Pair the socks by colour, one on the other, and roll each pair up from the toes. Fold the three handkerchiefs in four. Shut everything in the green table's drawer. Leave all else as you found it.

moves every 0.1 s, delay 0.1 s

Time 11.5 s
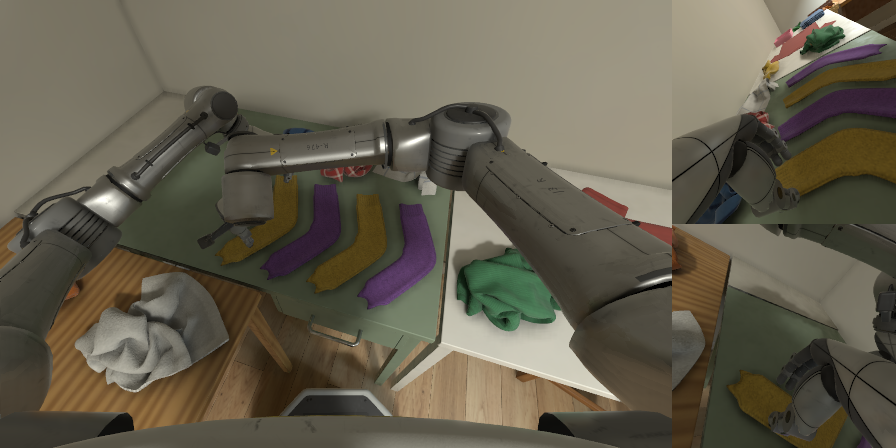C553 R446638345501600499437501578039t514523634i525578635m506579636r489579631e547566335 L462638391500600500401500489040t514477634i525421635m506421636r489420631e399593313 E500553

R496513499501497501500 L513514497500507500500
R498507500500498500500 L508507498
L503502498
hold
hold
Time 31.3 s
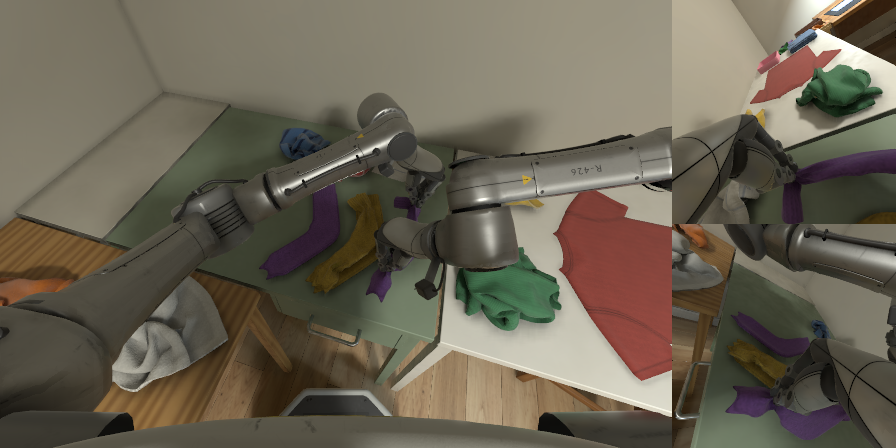C553 R526627322500600500437500577000t518549634i527554636m506555635r489551632e624549312 L547626365500600500400500499000t518453635i527445636m502449634r489450631e448595324 E500553

R476494506t505538478e478501519 L476494506t505461478
R469494508t505538478e471503523 L469494508t505461478
R463495510t505538478e465505525 L462495510t505461478
R460495511t505538478e463504525 L459495512t505461478
R459496511t505538478 L458497512t505461478
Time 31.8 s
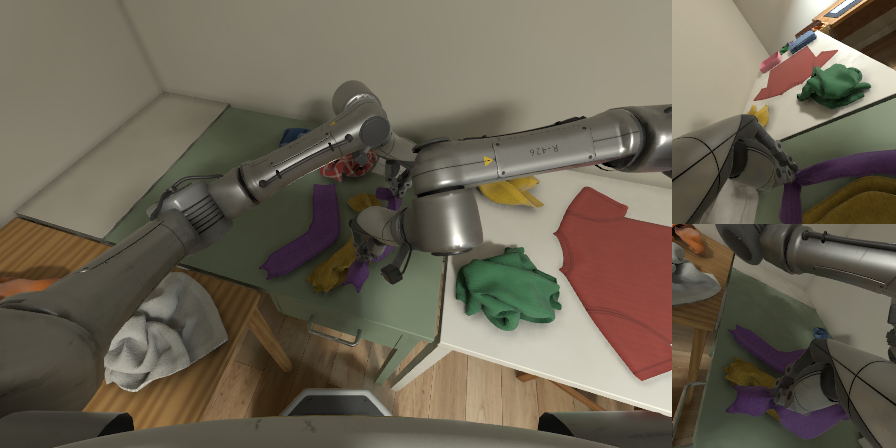C553 R511624326500600500437500577000t518549634i527554636m506555635r489551632e608551324 L532624370500600500400500499000t518453635i527445636m503449634r489451630e435594325 E500553

R460496511t505538478 L459496512t505461478
R463498510t505538478 L462497510t505461478
R466498508t505538478 L466498509t505461478
R471500507t505538478 L471500508t505461478
R476502506t505538478 L475502507t505461478
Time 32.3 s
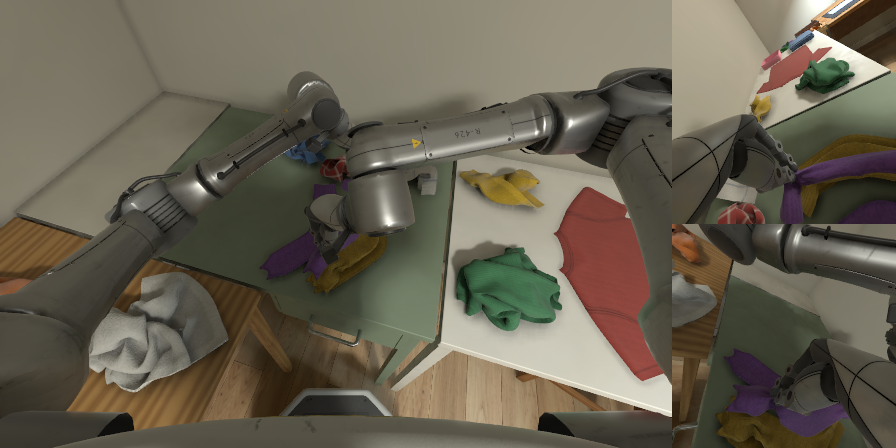C553 R492623332501600500437501577000t518549634i527554636m506555635r489551632e590553333 L513623376500600500400500499000t518453635i527445636m503449634r489451630e423593323 E500553

R478505506t505538478 L477505506500499500500t505461478
R479508506501499501500t505538478 L479508505t505461478
R481511505t505538478 L480511505500499501500t505461478
R482513504500499500500t505538478 L482513505500498501500t505461478
R484515504t505538478 L483514505t505461478
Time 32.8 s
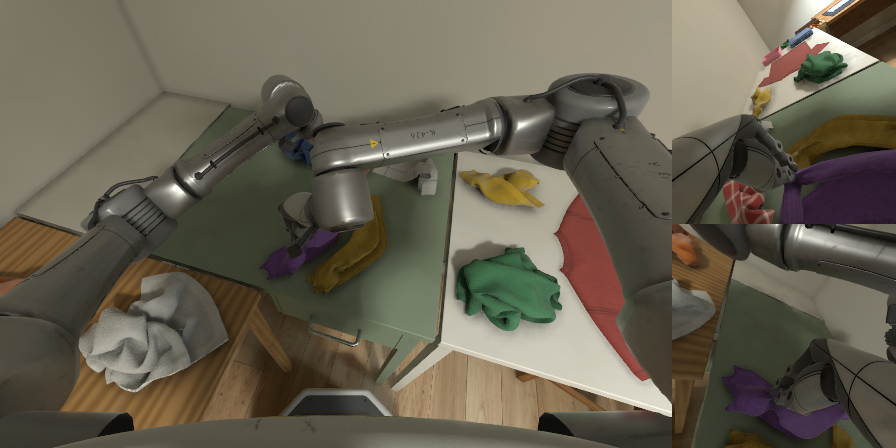C553 R481627336500600500436500577000t518549634i527554636m506555635r489551632e579557335 L501627379500600500400500497000t518453635i527445636m503449634r489451630e416595320 E500553

R485515504t505538478 L484515504t505461478
R490511502t505538478 L490511501t505461478
Rt505538478 L497504500t505461478
Rt505538478 Lt505461478
Rt505538478 Lt505461478
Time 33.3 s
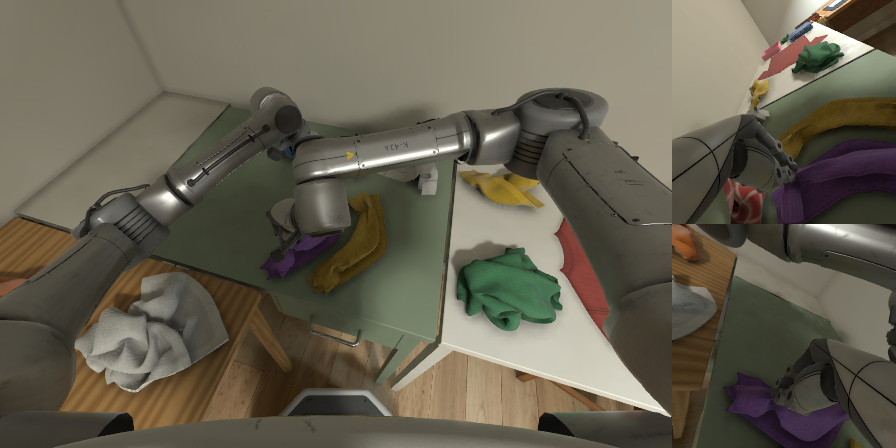C553 R475633337500600500436501576000t518549634i527554636m506555635r489551632e575561335 L496632381500600500400500496000t518453635i527445636m503449634r489451630e414596319 E500553

Rt505538478 Lt505461478
Rt505538478 Lt505461478
Rt505538478 Lt505461478
Rt505538478 Lt505461478
Rt505538478 Lt505461478
Rt505538478 Lt505461478
Rt505538478 Lt505461478
Rt505538478 L501500498t505461478
R502503498t505538478 L502503498500503500500t505461478
R503506497500501500500t505538478 L504506498500506500500t505461478
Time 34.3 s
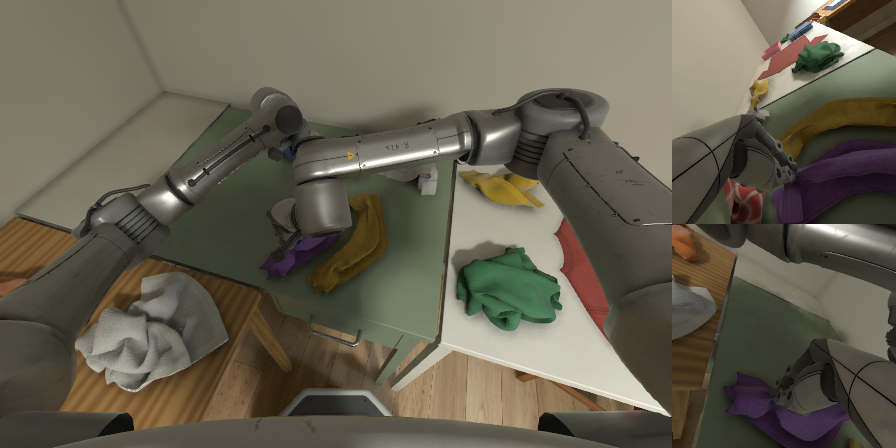C553 R476633337500600500436500577000t518549634i527554636m506555635r489551632e575561335 L496633381500600500400500498000t518453635i527445636m503449634r489451630e414596319 E500553

R503508497500502500500t505538478 L505507498500508500500t505461478
R502507498500502500500t505538478 L504507498500508500500t505461478
R501507498500502500500t505538478 L502507499500508500500t505461478
R500507498500502500500t505538478 L501507499501508500500t505461479
R500507498500502500500t505538478 L501507498500508500500t505461479
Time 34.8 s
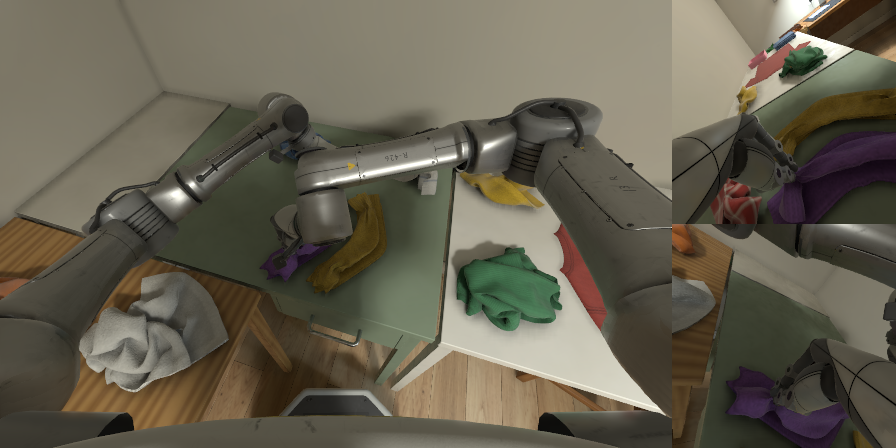C553 R476638336500600500439501579000t518549634i527554636m506555635r489551632e575564335 L498637381500600500401500512000t518453634i527445636m503449634r489451630e418595320 E500553

R500507499501502500500t505538478 L501507499500508500500t505462479
R500507499501502501500t505538478 L501506499500506500500t505462479m503509495
R499507499t505538478 L499506499500505500500t505462479
R498507500500501500500t505538478 L498506500500504500500t505462478
R497507500t505538478 L497506500500503500500t505462478m500510494
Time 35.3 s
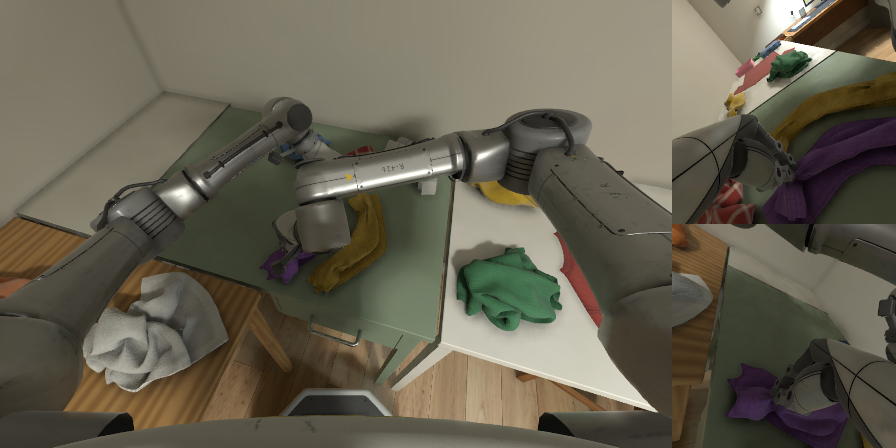C553 R476642337500600500441500581000t518549634i527554636m506555635r489551632e574568334 L497642381500600500403500524000t518452634i527444636m506448635r489449631e420595321 E500553

R496506500500502500500t505538478 L496506501500503500500t505462478
R496506501t505538478 L495506501500503500500t505462478
R495506502t505538478 L495506501501503500500t505462478
R495505502500501500500t505538478 L494506501501503500500t505463479
R497503501t505538478 L496503500500502500500t504467481
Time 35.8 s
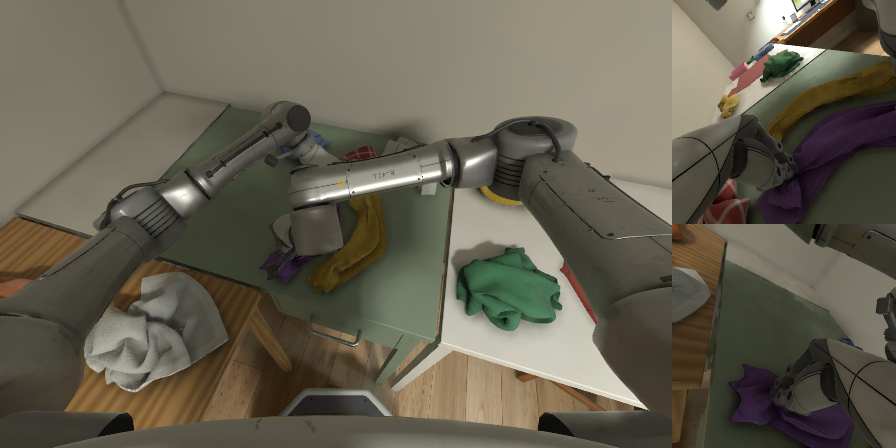C553 R473645338500600500443500582000t518549634i527555636m506555635r489551632e571571334 L495645382501600500404500529000t519447633i528445636m505455630r489449631e421595321 E500553

Rt505538478 Lt504468481
Rt505538478 Lt504468481
Rt505538478 Lt504468481
Rt505538478 Lt504468481
Rt505538479 Lt504469481i491524488m500501499
Rt502525487i495487493m500496496r500506501 Lt501481490i494515494m501494502r500493501
Rt498497498i498504499m500510499r500515501 Lt498507499i497497498m500482505r500488501
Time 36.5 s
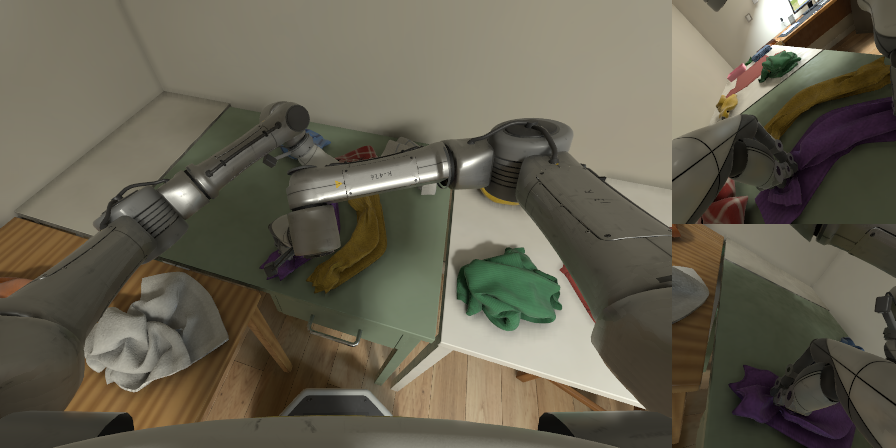C553 R473646338500600500443500582000t518549634i527555636m507555635r488553632e570571334 L494645382500600500404500529000t519447633i528444636m505455630r489447631e421595322 E500553

Rt497483500i499518500m500517501r500518500 Lt496520501i498483499m500471505r500479500
Rt496477501i499519500m500515501r500517499 Lt496525502m501475504r500485500
Rt496478501i499516500m500512501r500511499 Lt497520502i498481499r500490499
Rt498490500i499506500m500506500 Lr500494500
Rt500497500 Li499497500
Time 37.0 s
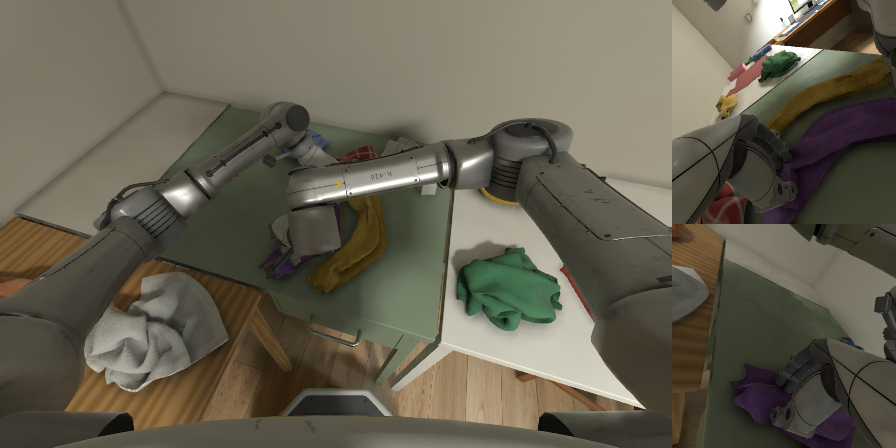C553 R473646338500600500443500582035t514525634i525577636m507575636r488575631e571571334 L494646382500600500404500529033t515473634i524422634m507425636r489426631e421595321 E500553

Rt500501500i500499500r500501500 Li501502501
Li501503501
Lt500501500
hold
hold
R500485499 L499485500
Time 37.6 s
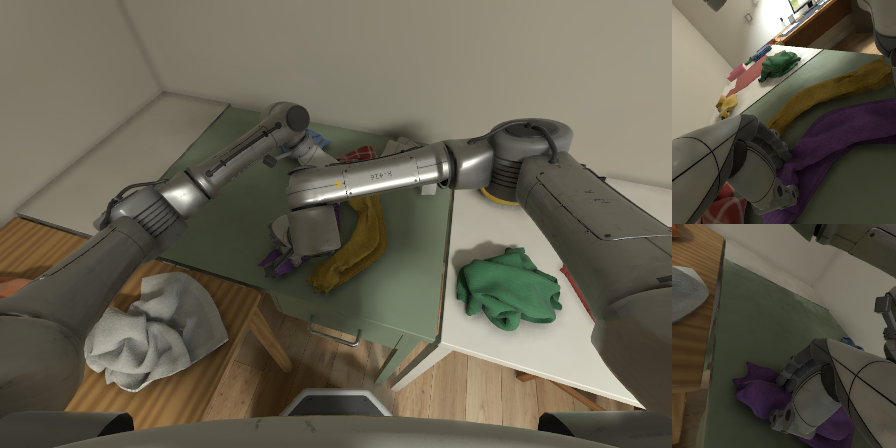C553 R473646338500600500443500582034t514526634i525576636m507576635r488576631e571571334 L494646382500600500404500529033t515474634i525424636m507425636r489424631e421595322 E500553

R501471498 L498472500
R503467497 L496467500
R505471497e507485502 L493470499
R511474497 L489471498500495498500
R520476497 L483473496499488496500
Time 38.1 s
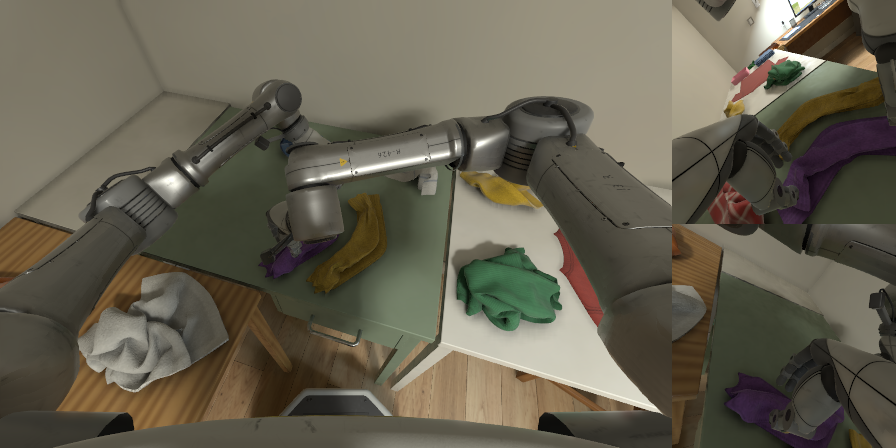C553 R476631337500600500443500582034t514526634i525576636m507576635r488576631e574562335 L491631382501600500404501527033t514474634i525424635m507425636r489424631e416590323 E500553

R532478497 L475475491499485496500
R542479497 L469475487499485496500
R549481498 L467477483500486495500
R553484499 L467481481500486495500
R554488499 L470487478499485495500
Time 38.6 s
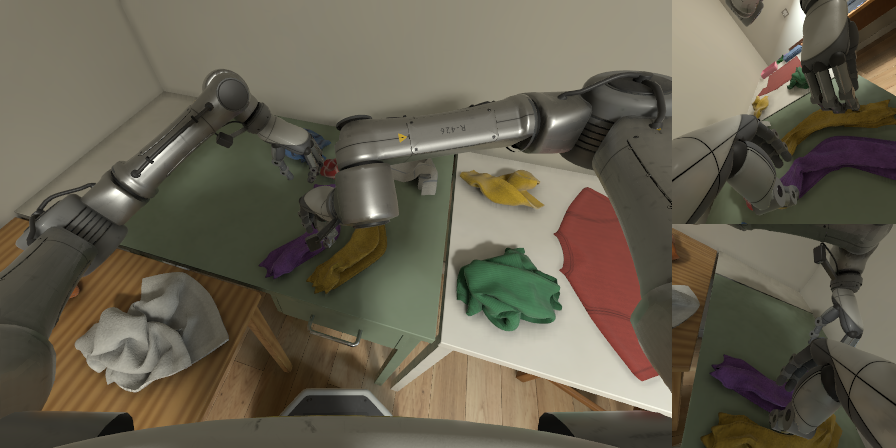C553 R498621337500600500443499582034t514526634i525576636m507576635r488576631e597551330 L476619376510600502400510500033t514474634i525424635m507425636r489424631e395593311 E500553

R552493500 L475491476499485495500
R549497501 L481495473500486495500
R545499502 L485499472501487495500
R543499502500501500500 L487501471501488496500
R543500503 L487501471501488496500
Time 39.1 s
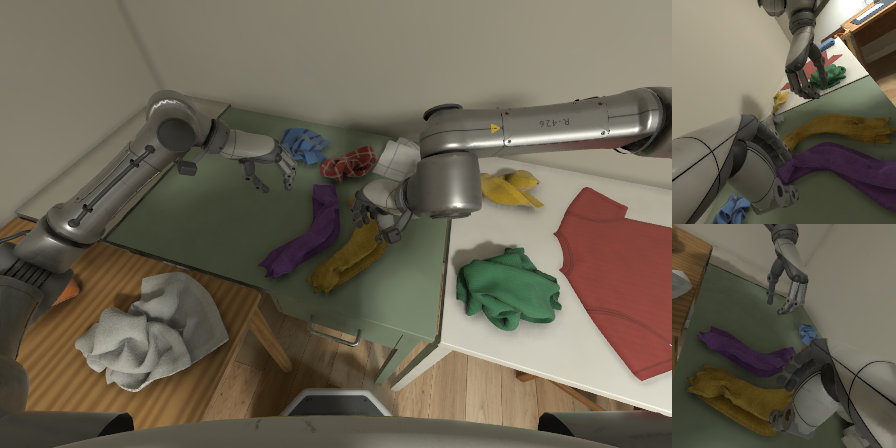C553 R523619338499600500443499582034t514526634i525576636m507576635r488576631e622544315 L465616362517598506405518475033t514474634i525424635m507425636r489424631e379600292 E500553

R543500504500501499500 L488502469501487495500
R543500505500501499500 L489503467502487495500
R543500505 L489504466502488496500
R544500506500501500500 L491506465502488496500
R543501508 L493507464501487496500
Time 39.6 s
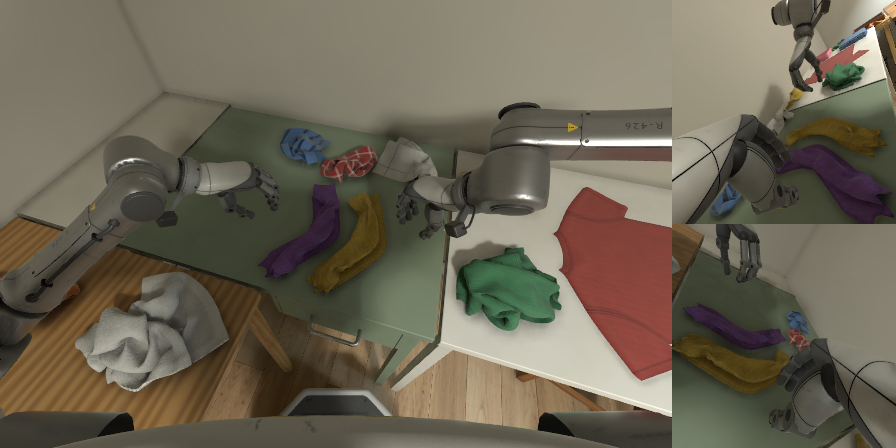C553 R546619341500600500444500583034t514526634i525576636m507576635r488576631e638538296 L460618346523596515415527455033t514474634i525424635m507425636r489424631e371608268 E500553

R541502507500501500500 L497507466502487496500e496514456
R530501505 L506503482503490498500e471467490
R517500503 L506502490502494499500e448414518
R510500504 L494505486499498499500e446387521
R509501502 L489507482499499498500e467415509
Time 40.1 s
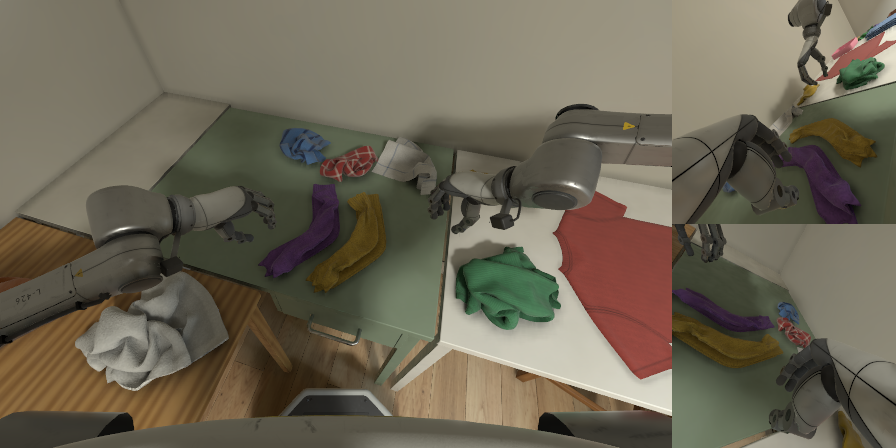C553 R560620344500600500445500584034t514526634i525576636m507576635r488576631e644534286 L460620335524595521425532443034t514474634i525424635m507425636r489423631e354583263 E500553

R510499501500501500500 L494504484499498498500e486455503
R510499500 L499502487500498498500e495478502
R510500501 L500502489500498499500e497487501
R510500502 L499504490500497499500e498493499
R507500502 L500502492e499496500
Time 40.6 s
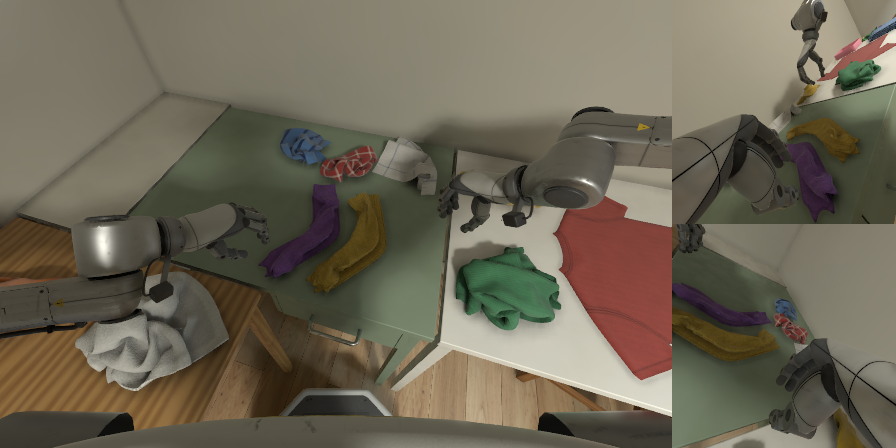C553 R565620345500600500446500584034t514526634i525576636m507576635r488576631e645533283 L458622329525594522428534439034t514474634i525424635m507425636r489423631e350570263 E500553

R503499500 Le499497501
hold
hold
L500502500
L504511500499499501500
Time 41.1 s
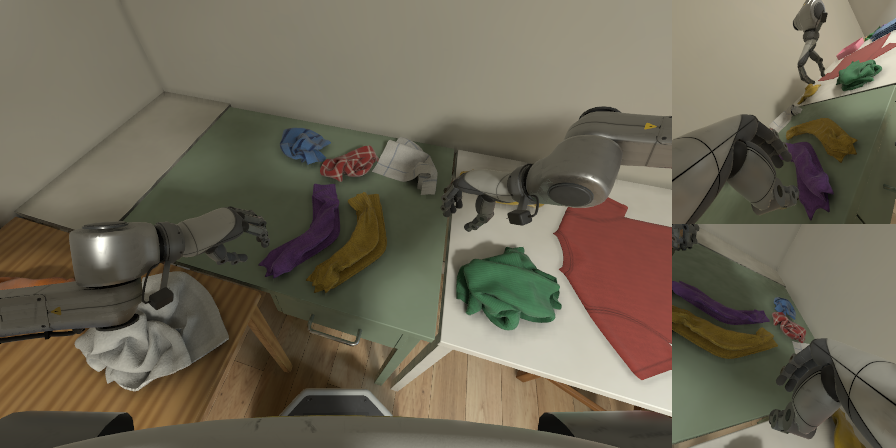C553 R566620346500600500446500584034t514526634i525576636m507576635r488576631e646532282 L458623328526594522429534439034t514474634i525424635m507425636r489423631e350569263 E500553

L508520500497498503500
R500500499 L509524501496498504500
L508523501496498504500
L507521500497497504500
L506519500497497504500
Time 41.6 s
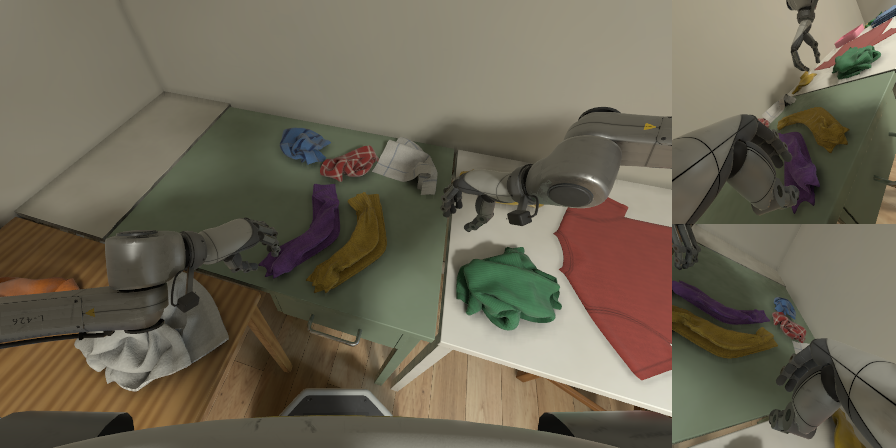C553 R566620345500600500446500584034t514526634i525576636m507576635r488576631e646532282 L462635328519597517429526434034t514474634i525424635m507425636r489423631e355580268 E500553

L505517500497498504500
L503515500497498504500
L501514499
L500512499e503505502
L500510499
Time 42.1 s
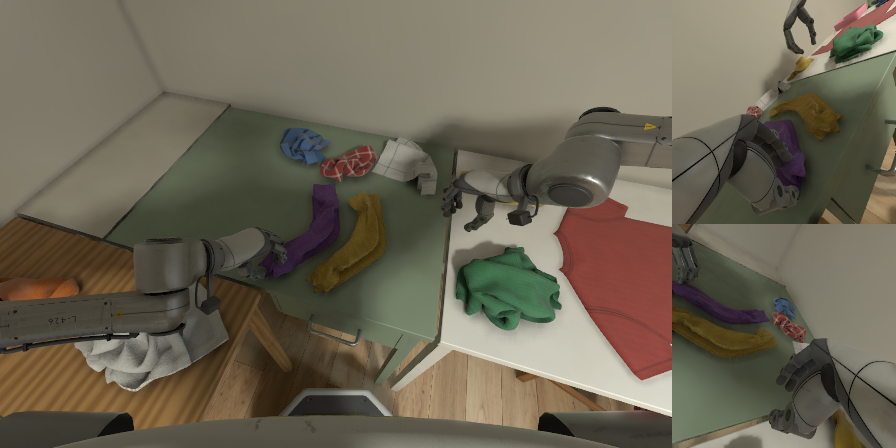C553 R566620345500600500446500584034t514526634i525576636m507576635r488576631e646532282 L464643328514598514430519431034t514474634i525424635m507425636r489423631e358585271 E500553

L500509499
L500508499
L500506499
L499505499
hold
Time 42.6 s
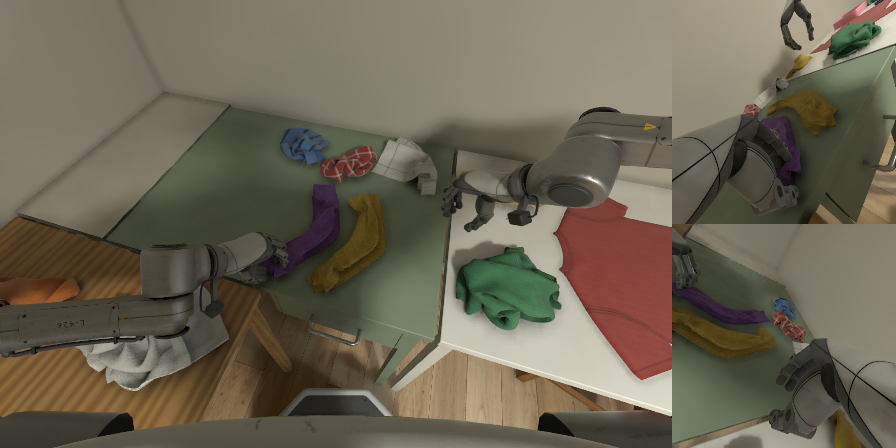C553 R566620346500600500446500584034t514526634i525576636m507576635r488576631e646532282 L464646329514598514430519431033t515473634i525424635m507425636r489423631e359587271 E500553

hold
hold
L501504501t500499501i500504500m500504500r500504500
Lt500497501i500505500m500506500r500505500
L502504502i500505500m500506500r500505500
L502504503t501494500i500506500m500506500r500505500
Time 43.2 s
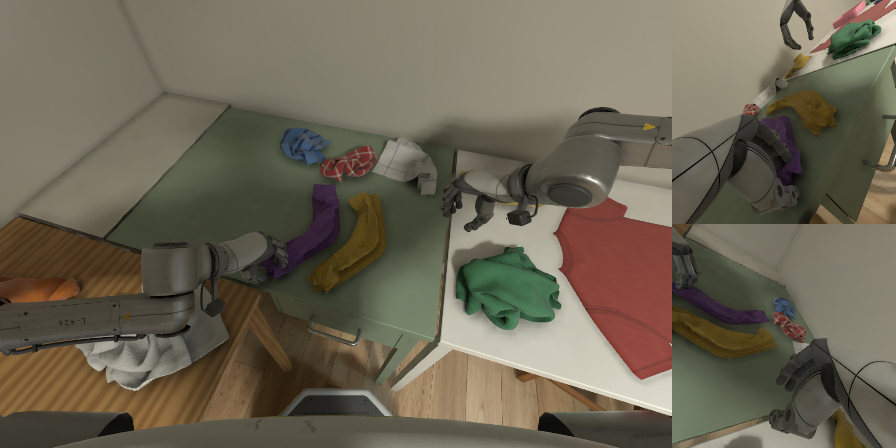C553 R566620346500600500446500584034t514526634i525576636m507576635r488576631e646532283 L464646329513598513430519431029t514474635i525428636m507429636r489428631e359587273 E500553

L503505503t501493500i500506500m500506500r500505500
L503504503t501493500i500506500m500506500r500505500
L502504502t501494500i500506500m500506500r500505500
L502504502t501493500i500506500m500506500r500505500
L502504503t501493499i500506499m500506499r500506500
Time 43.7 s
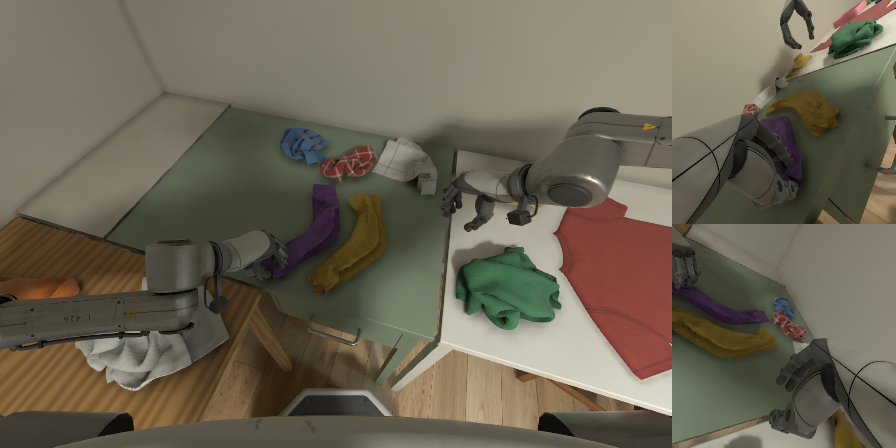C553 R566620346500600500446500584034t514526634i525576636m507576635r488576631e646532282 L465646330513598513430519431013t515468635i525438636m507439636r489436632e360588274 E500553

L503503503t501493499i500507499m500507499r500506500
L503503502t501494500m500506500r500506500
L502502502i500505500m500505500r500506500
Lt501495500i500504500m500504500r500506500
Lt501493499i499504499
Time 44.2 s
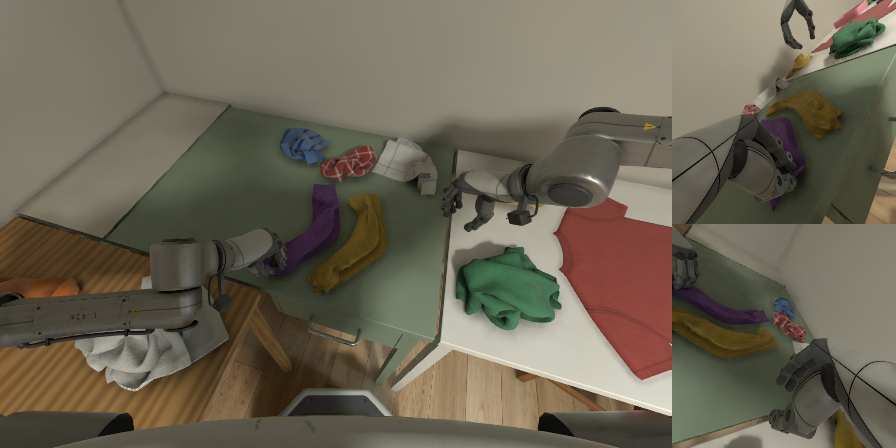C553 R566620346500600500446500584034t514526634i525576636m507576635r488576631e646532282 L466646331514598514430519431000t517461635i526445636m507447636r489445632e361589275 E500553

hold
Lt502482494i497509497m499506497
L500502500499500501500t504468486i495516493m499510494
L501497501496500504500t506458478i494523489m498514492
L503491502493499507500t506458478i492521489
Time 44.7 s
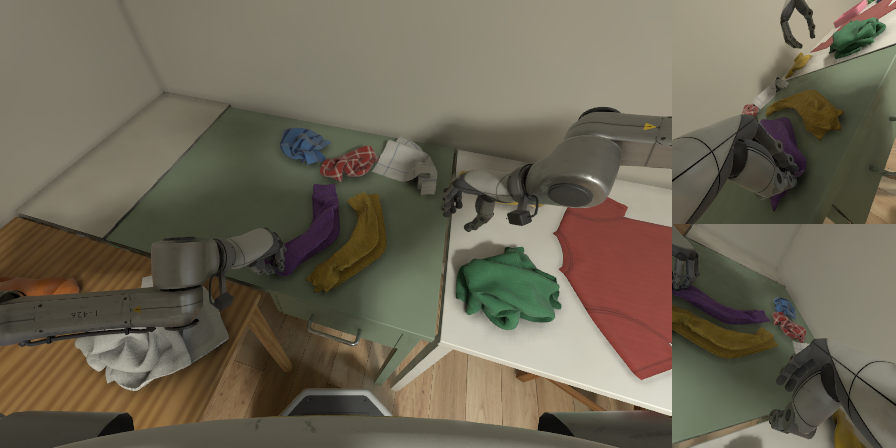C553 R566620346500600500446500584034t514526634i525576636m507576635r488576631e646532282 L467646332511599511429516431000t517459635i528449635m508446636r489448632e361587277 E500553

L504487503491500509500t506459478i491518490m497514492
L504486503491500509500t506459478i493521489
L505487504490500511500t505460479
L507488506488500512500t505462479
L508489507487500513500t505462480
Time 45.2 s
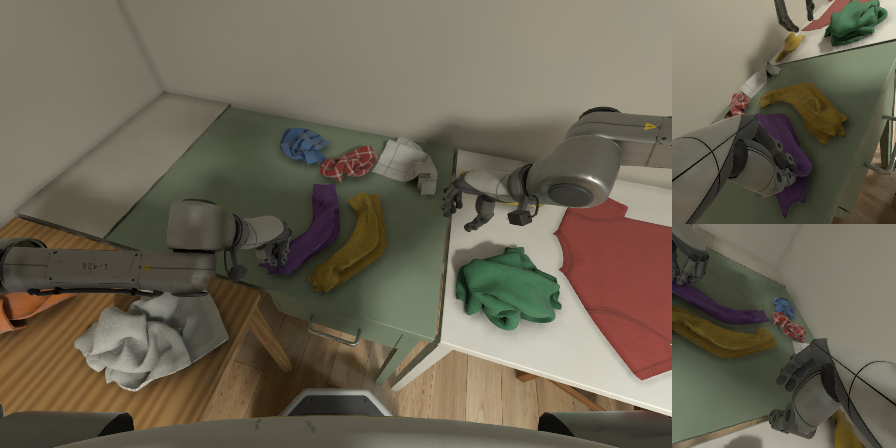C553 R566620345500600500446500584034t514526634i525576636m507576635r488576631e646532282 L468640333493600493429490430000t518455634i526445636m506447636r489448632e368577297 E500553

L509490508488500512500t505463480
L505493505493500508500t505463480
Lt505463480
Lt505463480
Lt505463480
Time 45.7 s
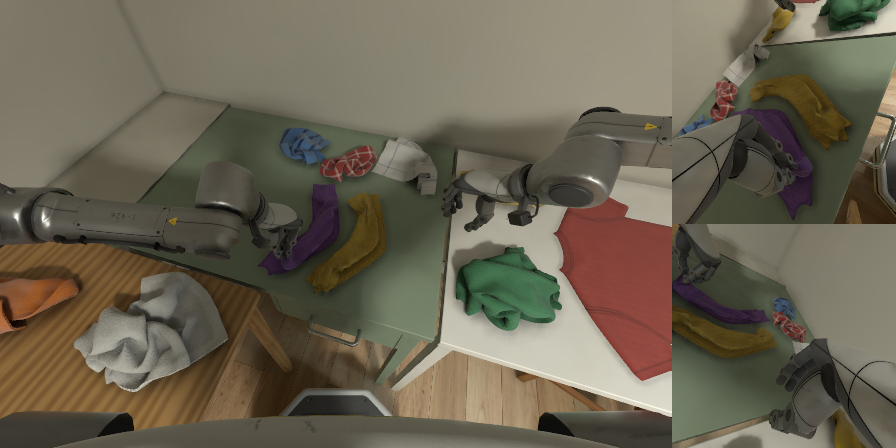C553 R566620345500600500446500584034t514526634i525576636m507576635r488576631e646532282 L470637335481597482431474432000t518455634i526445636m505447636r489448632e375571307 E500553

L500500499t505463480
Lt505463480
Lt505463480
Lt505463480
Lt505464480
Lt505464480
Lt505464480
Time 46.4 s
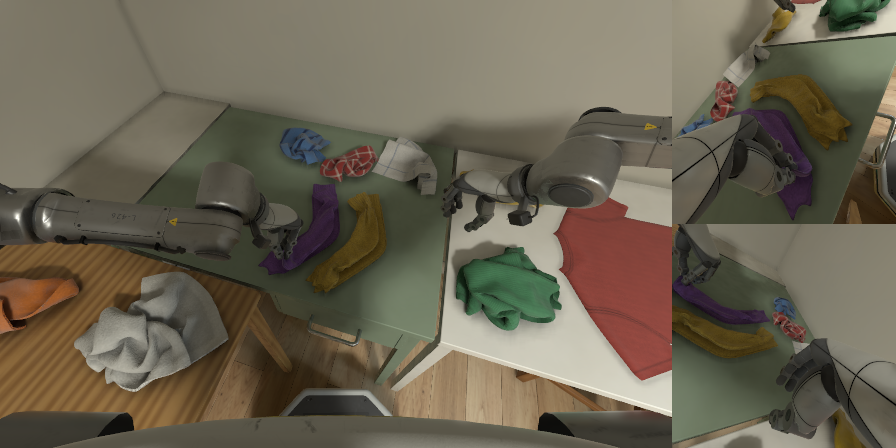C553 R566620345500600500446500584034t514526634i525576636m507576635r488576631e646532282 L470637335481597482431474432000t518454634i527444636m505447636r489448632e375571307 E500553

Lt505464480
Lt505464480
L496500500503502497500t505464480
L492502501506503493500t505464480
L490503501508504491500t505464480
L490504500508504491500t505464480
L492505499508504491500t505465480
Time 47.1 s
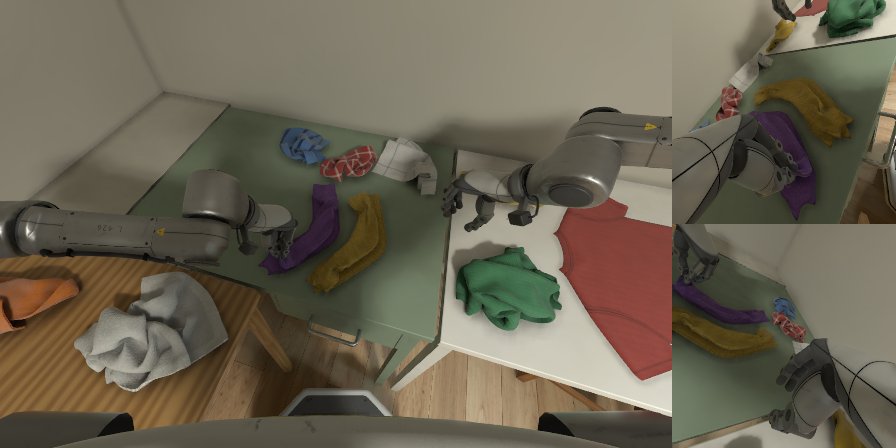C553 R566620345500600500446500584034t514526634i525576636m507576635r488576631e646532282 L468639336490599491426487434000t518454634i527444636m505447636r489448632e368573298 E500553

L495506499508504491500t505465480
L496507499507502492500t505465480
L496508498506501492500t504465480
L496509497506500492500t504465480
L497510496506500493500t504466481e493514478
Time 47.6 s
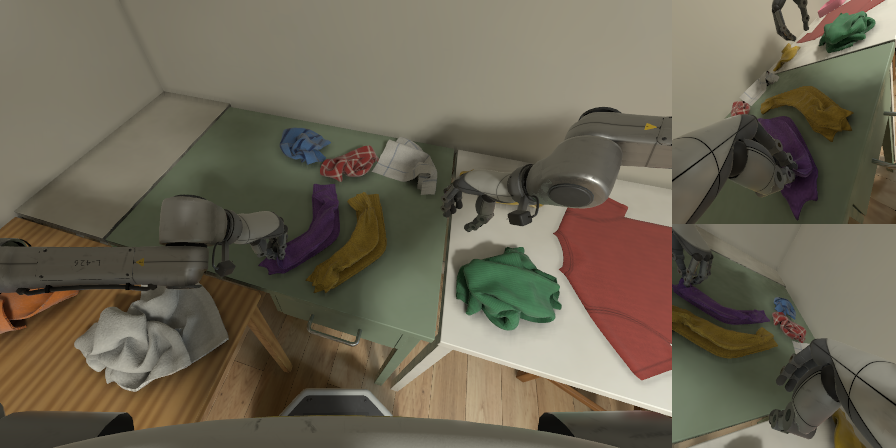C553 R566620345500600500446500584034t514526634i525576636m507576635r488576631e646532282 L466642336505600504423506437000t518453633i527443637m505447636r489448632e362580285 E500553

L498507497505500495500t504466481e496509486
Lt504466481e499504494
L500500499t504466481
Lt504466481
Lt504466481
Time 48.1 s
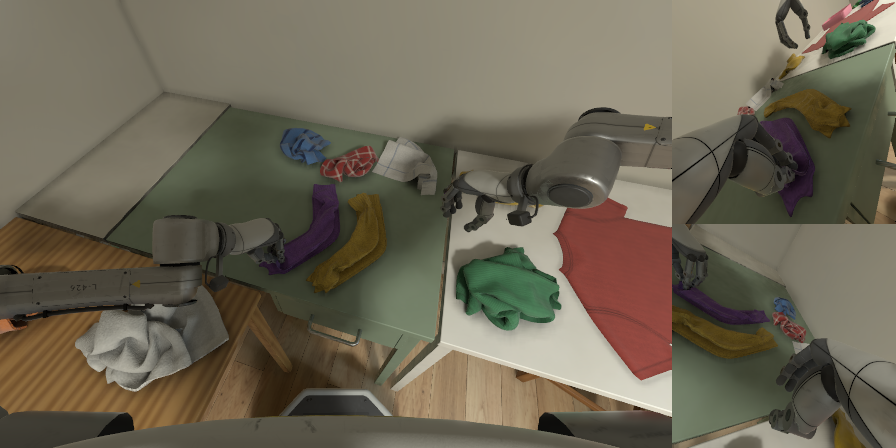C553 R566620345500600500446500584034t514526634i525576636m507576635r488576631e646532282 L465645336511599509424514437000t518452633i527442637m505448636r489448632e361582281 E500553

Lt504466481
Lt504466481
L499499499t504467482m500512493
L498499498t502480490i495516493m501503496r500494500
L497499497t498504499i498497499m501487501r500486500
L497499497t496520501i498490498m501479500r500483500
L497499497t496524502i498486498m500480500r500483500
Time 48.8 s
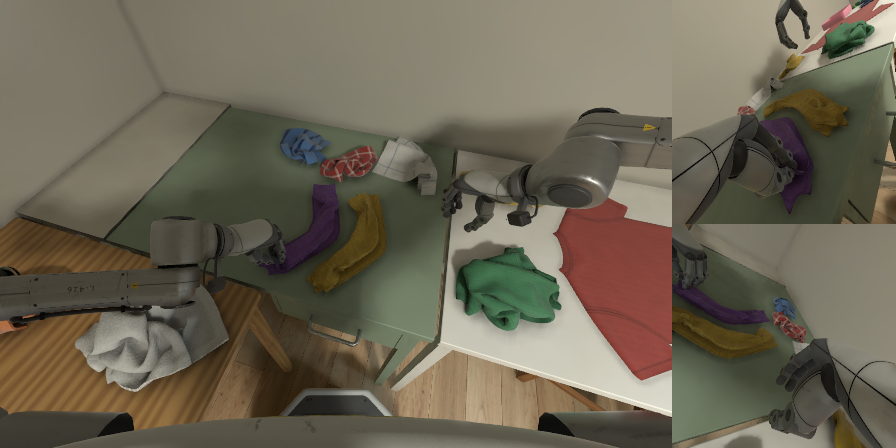C553 R566620345500600500446500584034t514526634i525576636m507576635r488576631e646532282 L465645335511599509424514437004t517458633i526438636m506436636r489435632e360582280 E500553

L497499497t497519501i499485499m500488499
L497499497t499506500i500492500m500496500
L497499497
L497498497
L497498497
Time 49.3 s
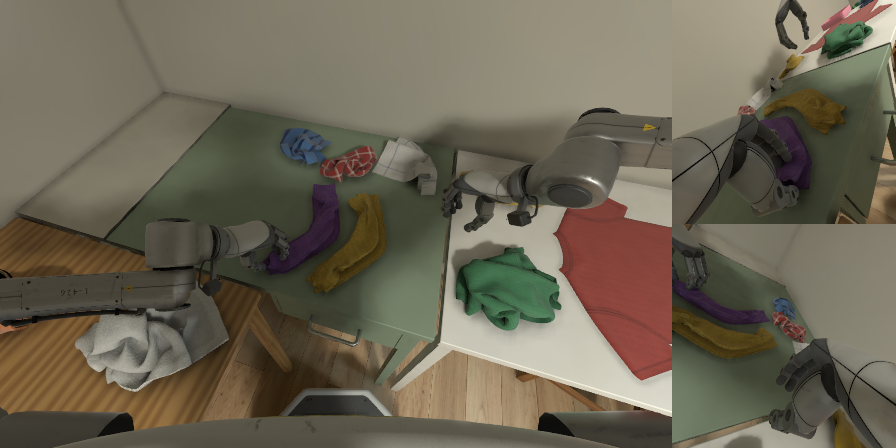C553 R566620345500600500446500584034t514526634i525576636m507576635r488576631e646532282 L463644334511599509424514437033t515474634i525425635m506425635r489425632e359581279 E500553

L497499497
hold
hold
hold
L503501501498500502500
L505503503497500503500
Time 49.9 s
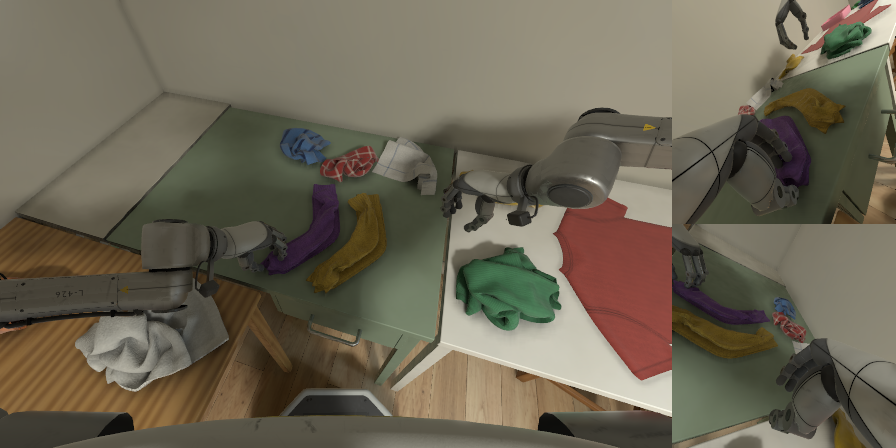C553 R566620345500600500446500584034t514526634i525576636m507576635r488576631e646532282 L462645333511599509424514437033t515474634i525425635m506425635r489425632e359580279 E500553

L504504503
L502504501
L501503500
L500502499
hold
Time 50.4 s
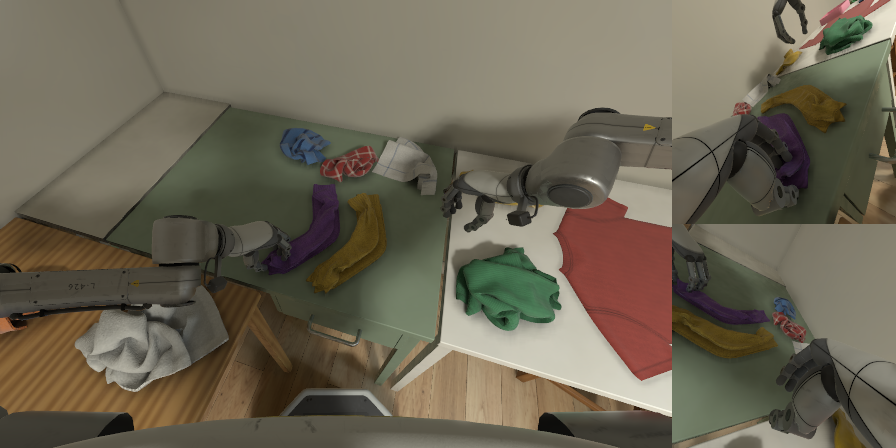C553 R566620345500600500446500584034t514526634i525576636m507576635r488576631e646532282 L464647335508599507423511437033t515474634i525425635m506425635r489425632e361581282 E500553

hold
Lt500500501
Lm500502500r500502500
L501500500t501496500i500503500m500505500r500506500
L502501501t501495500
L502501501t501495500i500503500m500505500r500506500
L502500501t501496500i500503500m500505500r500506500
